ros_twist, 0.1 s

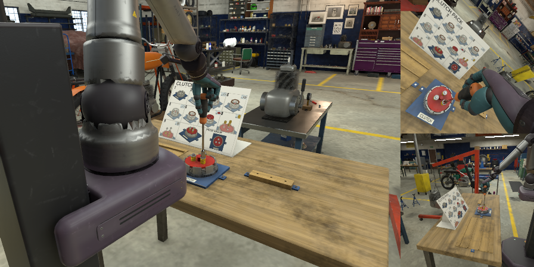R 494 146 244, 1 0 -100, 99 16 1, 25, tips 14 26 124, 24 66 125, 6 66 125, -10 43 56, -22 42 51. Base. Camera -222 -419 489, 73 59 -34, 63 -78 0

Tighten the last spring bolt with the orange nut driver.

twist: {linear: {x: 0.000, y: 0.000, z: 0.000}, angular: {x: 0.04, y: 0.05, z: -0.79}}
gripper: {position: 0.010}
thumb: {thumb_x: 0.000, thumb_y: 0.000, thumb_z: 0.000}
index: {index_x: 0.000, index_y: 0.000, index_z: 0.000}
middle: {middle_x: 0.000, middle_y: 0.000, middle_z: 0.000}
ring: {ring_x: 0.000, ring_y: 0.000, ring_z: 0.000}
little: {little_x: 0.000, little_y: 0.000, little_z: 0.000}
cmd_vel: {linear: {x: 0.000, y: 0.000}, angular: {z: 0.00}}
